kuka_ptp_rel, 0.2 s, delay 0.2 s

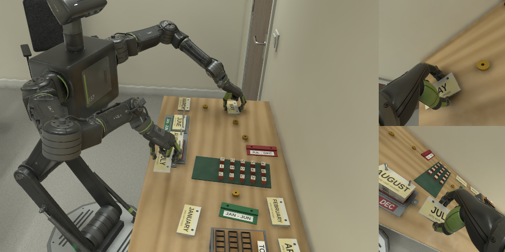R joints 99 42 -106 132 51 -68 82, 404 -79 102, -1 1 -100, 94 33 0, 51, tips 15 14 125, 24 81 125, 6 80 125, -10 42 56, -22 42 51. L joints 95 77 -118 93 55 -42 62, 497 500 14, 0 0 -100, -91 -42 0, 51, tips 14 -13 124, 24 -79 125, 6 -80 125, -9 -40 58, -21 -40 53. Torso joints 419. Base. Camera 830 -966 880, -30 78 -55, 93 37 3

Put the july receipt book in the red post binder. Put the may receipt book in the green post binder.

R: PTP_REL {A1 -0.65, A2 -10.86, A3 1.89, A4 -4.80, A5 1.03, A6 -3.65, A7 4.87}
R: GRIP(36.6)
R: SET_thumb({thumb_x 0.6, thumb_y 1.2, thumb_z 0.3})
R: SET_ring({ring_x 0.2, ring_y 0.8, ring_z -0.9})
L: PTP_REL {A1 0.11, A2 0.08, A3 0.03, A4 0.13, A5 0.01, A6 -0.13, A7 -0.04}
L: GRIP(36.5)
